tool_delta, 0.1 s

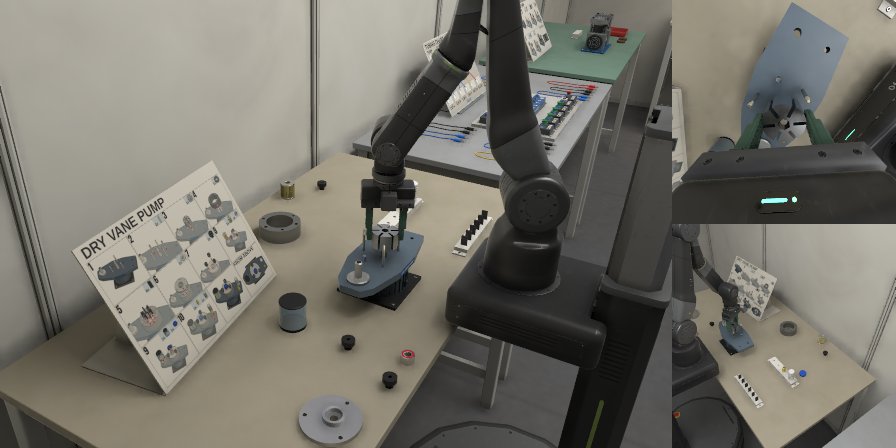R 116 662 1163, 0 100 -1, 100 0 0, 58. Base. Camera 799, 1 48 88, 100 -1 0

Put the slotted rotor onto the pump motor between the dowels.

R500499504500500500489 B500500500
